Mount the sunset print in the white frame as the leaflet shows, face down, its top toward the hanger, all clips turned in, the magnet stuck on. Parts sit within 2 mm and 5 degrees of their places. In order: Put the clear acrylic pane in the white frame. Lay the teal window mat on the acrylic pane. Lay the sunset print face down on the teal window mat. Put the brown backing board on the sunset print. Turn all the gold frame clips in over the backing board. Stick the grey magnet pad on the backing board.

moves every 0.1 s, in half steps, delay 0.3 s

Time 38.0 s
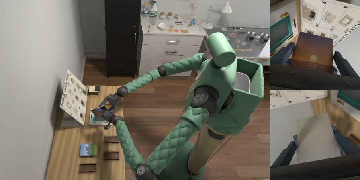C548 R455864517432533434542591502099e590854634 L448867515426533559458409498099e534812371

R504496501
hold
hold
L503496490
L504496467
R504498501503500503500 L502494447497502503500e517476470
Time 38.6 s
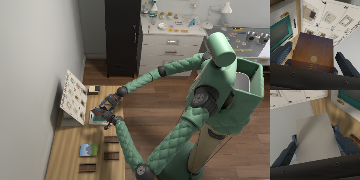C548 R455864518432533434542591502099e590854635 L448868515426533559458409498110e534812371

R506502502510498503500 L503490437496504505500
R507508504520496504500 L501484449495508509500
R509512508529494506500 L502482470491514514500
R511516509535492508500 L500478487490516515500
R509516511536492509500 L501476493489516517500
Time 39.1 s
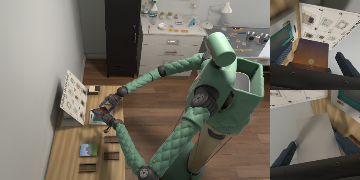C548 R455864518432534435541591505099e590854635 L448867506426533559460409500110e538807364

R511516509538492508500 L501474493489518517500
R512514507538492508500e473474504 L501474493489518517500
R512514507538492508500e475474502 L499474492489518517500
R511514509538492508500e475474502 L501476493489516517500
R511514512538492508500e473472501 L501474493489516517500
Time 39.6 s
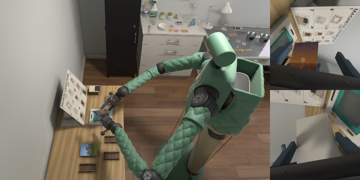C548 R457869520433546442534589531099e586848639 L448863501430529565471405512110e542802359

R511516512538492508500e474474499 L504476493489518517500
R509514511536492507500 L502476491490518515500
R511516509536492507500 L502478494490516515500
R509514511538492508500 L501476493489516517500
R509512511536492509500 L501476493489518517500
